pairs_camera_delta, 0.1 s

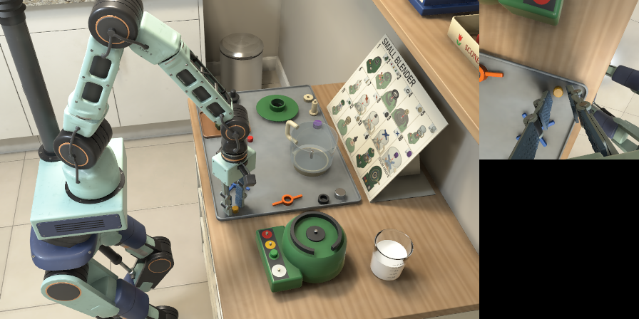R -15 117 1383, -1 71 70, -74 47 -49, 31. Base. Camera 1080, 0 -72 -70

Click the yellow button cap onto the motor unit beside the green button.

position x=-1 y=+0 z=+0 grip=-31 | base forward=+0 left=+0 turn_left=+0.0
